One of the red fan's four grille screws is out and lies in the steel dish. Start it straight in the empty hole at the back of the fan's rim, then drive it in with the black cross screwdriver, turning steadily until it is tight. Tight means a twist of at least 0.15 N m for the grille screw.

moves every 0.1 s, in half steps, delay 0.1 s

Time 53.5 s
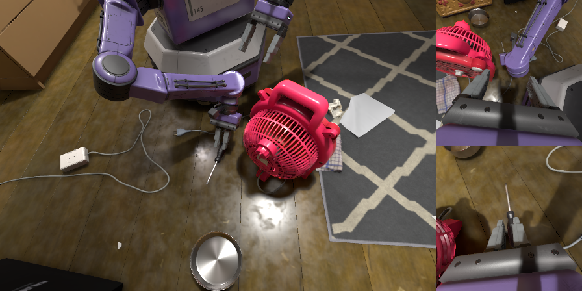C559 R486665344476579443408500539019e431582349 L517603383454575452428500569080e603586462

R498516498
R496532501
R496542503500498500500
R499550506
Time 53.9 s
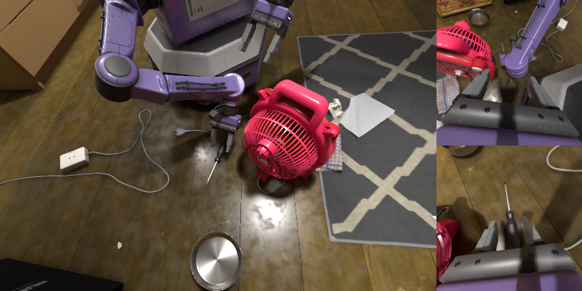C559 R486669344476579443408499539049e431584349 L517603383454575452428500569080e603586462

R500550508
R502542510
R502532508
R503520506
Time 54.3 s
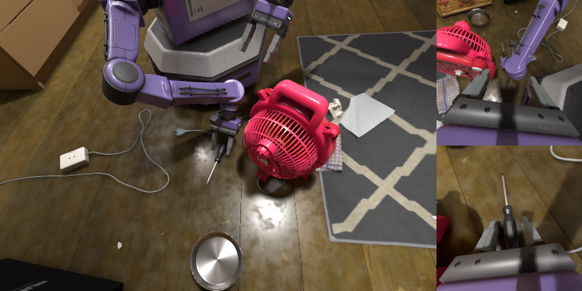C559 R486675345476579443408499538049e432587350 L517603383454575452428500569080e603586462

hold
hold
hold
hold
R500500500500500500460
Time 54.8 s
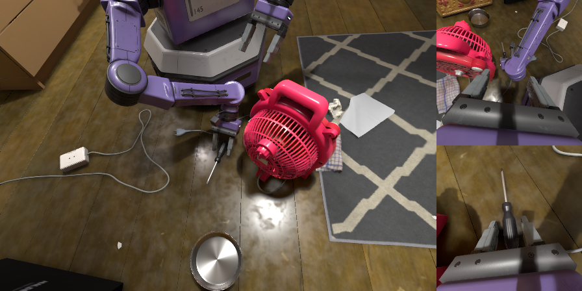C559 R486677345476579443408500538049e433589351 L517603383454575452428500569080e603586462

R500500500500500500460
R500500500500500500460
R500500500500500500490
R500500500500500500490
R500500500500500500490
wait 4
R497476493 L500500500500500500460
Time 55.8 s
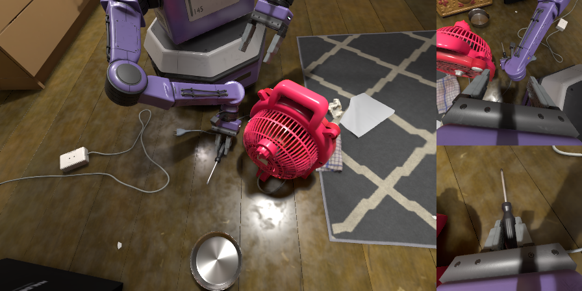C559 R486677345476579443408500538027e433589351 L517603383454575452428500569080e603586462

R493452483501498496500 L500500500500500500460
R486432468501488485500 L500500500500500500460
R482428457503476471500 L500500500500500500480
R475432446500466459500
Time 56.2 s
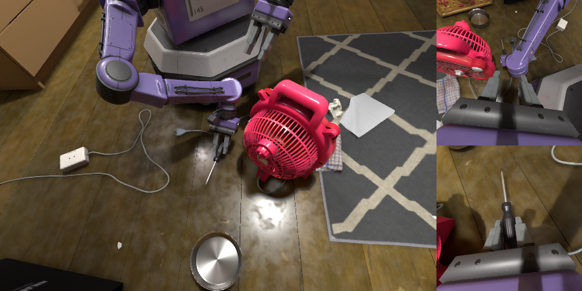C559 R485671343481580443407503536028e430586350 L517603383454575452428500569040e603586462

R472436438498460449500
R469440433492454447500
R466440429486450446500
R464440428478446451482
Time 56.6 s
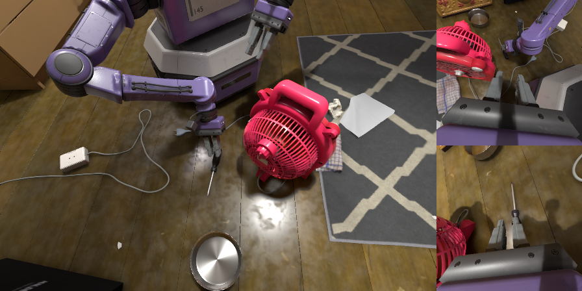C559 R480660332517579441405530512017e396579356 L517603383454574452428500569030e603586462

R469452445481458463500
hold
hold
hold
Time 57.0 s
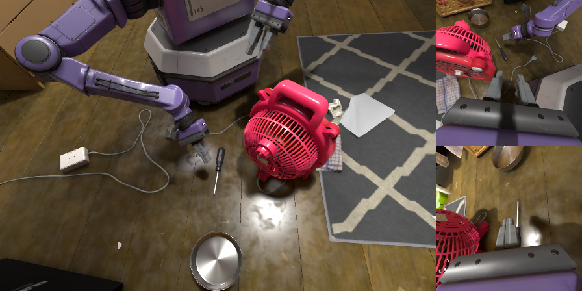C559 R477654325539570441411544493000e382577365 L517603383454575452428500569030e603586462

hold
hold
R500502502500500502540
R505508507500504510540
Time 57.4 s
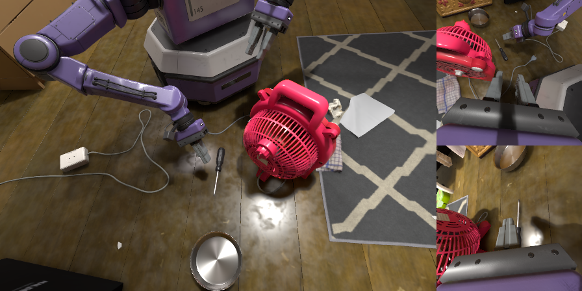C559 R477654325540570441411545492000e381577366 L517603383454575452428500569030e603586462

R511516514500508520528
R521530524501514536500
R526540532502518551500
R530544537503520557500
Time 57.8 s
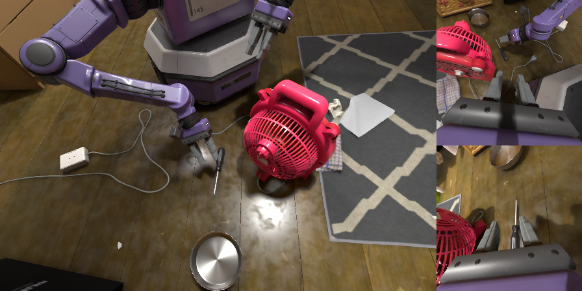C559 R478657327530574439406535496043e385578362 L517603383454575452428500569030e603586462

R528542537503522557500
R523534534503518548500
R517526527501514536500
R510514519501508524500
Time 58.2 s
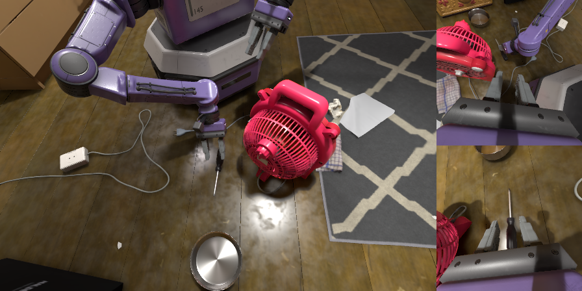C559 R482663332502579439401508506043e407579352 L517603383454575452428500569030e603586462

R506506509
hold
hold
R500500500
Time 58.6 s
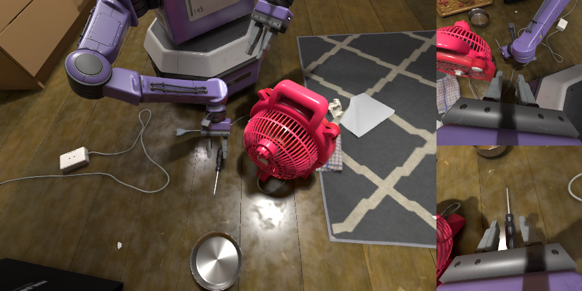C559 R483665334494579439400500509043e416580350 L517603383454575452428500569030e603586462

hold
R500502500500502500506
R500508502500504500500
R503518504500506500500
R503532507500508500500
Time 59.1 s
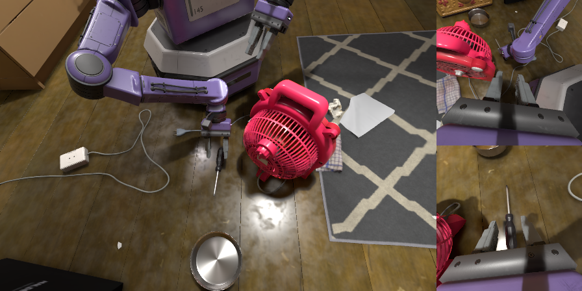C559 R483665334494579439400500510049e416580349 L517603383454575452428500569030e603586462

R506544511500508500500
R507552513500508500500
R505554515
R505546513
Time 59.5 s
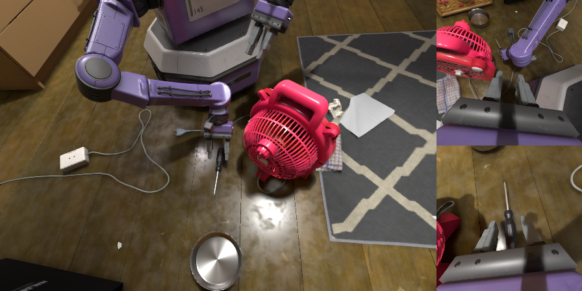C559 R484670335491579439401500514049e420583350 L517603383454575452428500569030e603586462

R502536512
R502522508
hold
hold
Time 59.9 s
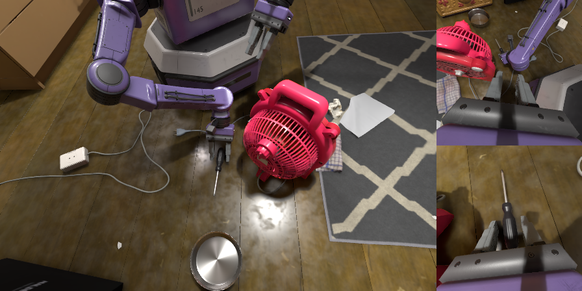C559 R485677337491579439401500515049e423587350 L517603383454575452428500569030e603586462

hold
hold
R500500500500500500460
R500500500500500500460
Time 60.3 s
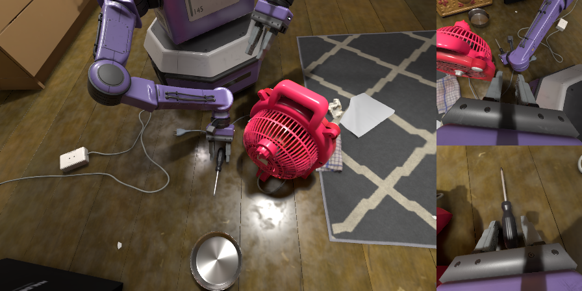C559 R485677337491579439401500515047e423587350 L517603383454575452428500569030e603586462

R500500500500500500468
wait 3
R498476492
R497452482501498496500
R490430467501490484500
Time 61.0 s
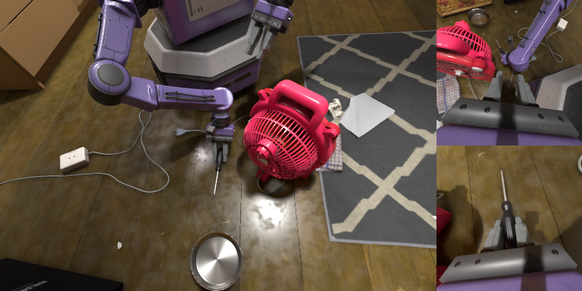C559 R485677337491579439401500515027e423587350 L517603383454575452428500569030e603586462

R482422457501480471500
R474424448496468460500
R469424443493460452500
R464428440486454450500
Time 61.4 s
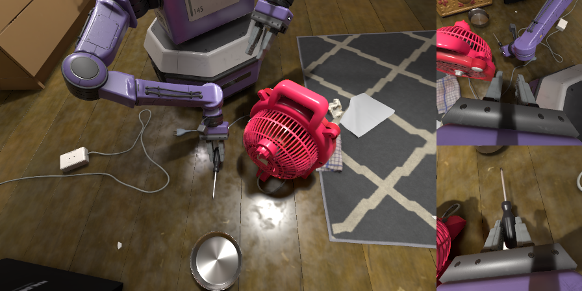C559 R483666332504579439401511507027e409581351 L517603383454575452428500569030e603586462

R459428437480450451500
R455428437475446456500
R453428438472442463500
R452430442468438472500
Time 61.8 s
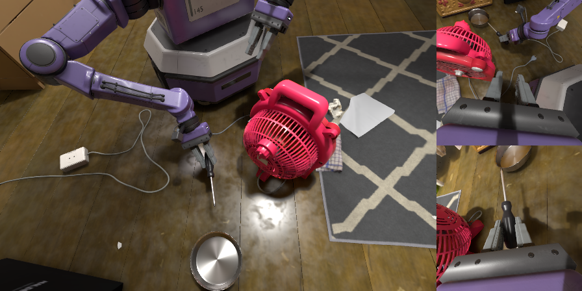C559 R477656322538569439408535482027e383577364 L517603383454574452428500569030e603586462

R454436450468436480500
R463450466471446489500
R474464483479456496500
R485474495485468499500
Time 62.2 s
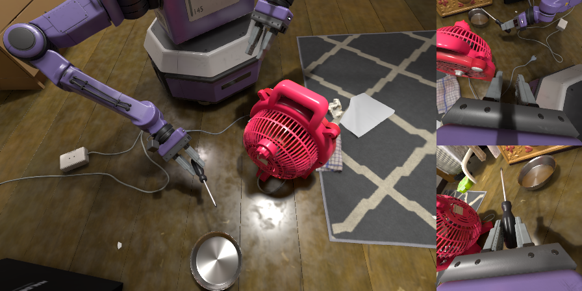C559 R471646314565553446424540449027e370574377 L517603383454575452428500569030e603586462

R491478498487474498500
R493478497489476498500
R494480501489474498500
R497476515488462500500
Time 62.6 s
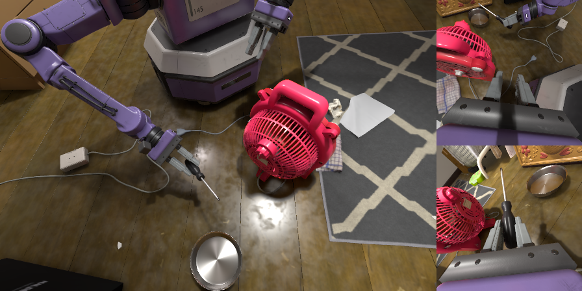C559 R469642313574548454435536433027e368574381 L517603383454575452428500569030e603586462

R502470530484446503500e492490512
R507468549483434507500e494490509
R510468561481428510500e497492505
R513468569481426510500e500494500
